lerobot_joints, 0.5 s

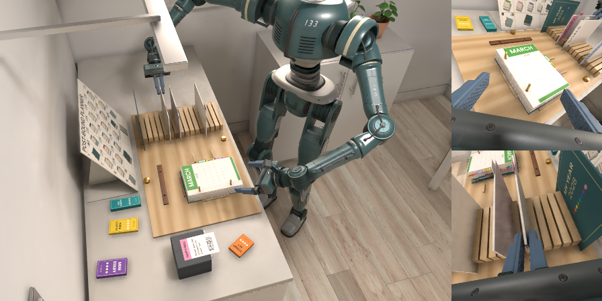R joints 30 83 -65 79 -23 49 -108, 418 -444 141, 43 65 -62, 85 -53 3, 9. L joints 51 45 -72 72 136 -45 97, 548 146 149, 24 -85 -46, -95 -30 7, 110. Torso joints 490. Base. Camera 1266 677 1199, -53 -46 -72, -67 74 2
{"right_j1.pos": 30.4, "right_j2.pos": 83.0, "right_j3.pos": -65.0, "right_j4.pos": 78.7, "right_j5.pos": -23.2, "right_j6.pos": 49.5, "right_j7.pos": -108.1, "right_grip.pos": 8, "left_j1.pos": 51.2, "left_j2.pos": 44.7, "left_j3.pos": -71.8, "left_j4.pos": 72.0, "left_j5.pos": 135.6, "left_j6.pos": -45.0, "left_j7.pos": 96.8, "left_grip.pos": 100, "t1.pos": 490.4, "forward.pos": 0.0, "left.pos": 0.0, "turn_left.pos": 0.0}

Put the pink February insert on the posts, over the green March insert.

{"right_j1.pos": 30.6, "right_j2.pos": 83.7, "right_j3.pos": -64.7, "right_j4.pos": 79.7, "right_j5.pos": -22.9, "right_j6.pos": 49.6, "right_j7.pos": -107.7, "right_grip.pos": 0, "left_j1.pos": 51.2, "left_j2.pos": 44.8, "left_j3.pos": -71.8, "left_j4.pos": 72.1, "left_j5.pos": 135.6, "left_j6.pos": -45.0, "left_j7.pos": 96.7, "left_grip.pos": 100, "t1.pos": 490.4, "forward.pos": 0.1, "left.pos": -0.1, "turn_left.pos": 0.0}
